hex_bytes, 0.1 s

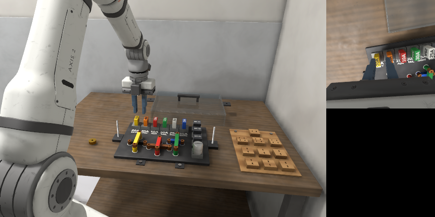R -84 379 781, 0 100 0, 98 0 -20, 23. Base. Camera 458, 0 43 90, 100 -1 0

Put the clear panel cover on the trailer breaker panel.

8DF8917C380080299CA84800800800
